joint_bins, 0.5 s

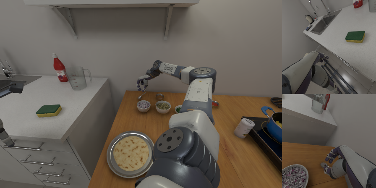R joints 50 96 -62 60 130 -53 -36, 422 -737 901, 6 16 -99, 99 -16 3, 17, tips 15 31 124, 24 62 125, 6 63 125, -10 40 66, -21 39 59. L joints 84 0 -65 77 43 -98 63, 619 -84 1012, 0 0 -100, -100 0 0, 96, tips 15 12 123, 21 -106 124, 4 -106 125, -13 -107 122, -28 -104 102. Torso joints 611. Base. Head -63 33. Camera 90 -79 1343, 38 -75 -55, -89 -46 0

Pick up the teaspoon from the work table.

129 108 129 89 135 117 105 51 127 123 129 128 132 129 128 131 129 128 128 129 128 129 129 128 128 128 128 128 128 128 255 128 128 128 128 128 128 128 128 128 128 128 128 128 128 128 128 128 128 128 128 128
